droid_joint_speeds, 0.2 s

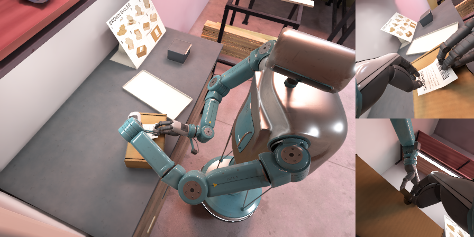R joints 41 9 -86 92 -73 -80 95, 503 42 98, 94 5 -35, 34 4 94, 0, tips 16 42 123, 21 52 124, 4 52 125. L joints 72 19 -56 68 81 -69 -35, 589 54 108, 1 -6 -100, -33 94 -6, 12, tips 15 -33 124, 21 -60 126, 4 -60 126. Torso joints 317. Base. Camera 397 540 957, 2 -56 -83, -99 -12 5

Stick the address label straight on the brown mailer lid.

[0.00, 0.00, 0.00, 0.00, 0.00, 0.00, 0.00, 1.00, 0.000, 0.000, 0.000, 0.000, 0.000, 0.000, 0.000, 0.000, 0.000, -0.11, 0.00, -0.02, 0.01, -0.05, 0.09, -0.03, 0.88, 0.000, 0.000, 0.000, 0.000, 0.000, 0.000, 0.000, 0.000, 0.000, 0.000, 0.000, 0.000, 0.00]
